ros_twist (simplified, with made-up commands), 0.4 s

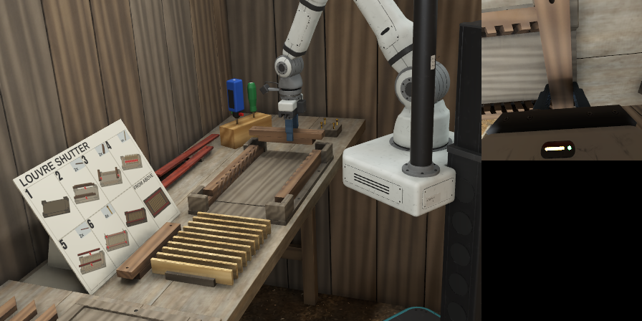R 473 123 87, 0 0 -100, 56 -83 0, 39. Base. Camera -1087 1289 769, 79 -49 -36, -55 -83 -7

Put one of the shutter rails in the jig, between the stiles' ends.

twist: {linear: {x: 0.002, y: -0.004, z: -0.041}, angular: {x: 0.00, y: 0.00, z: 0.00}}
gripper: {position: 0.029}
cmd_vel: {linear: {x: 0.000, y: 0.000}, angular: {z: 0.000}}
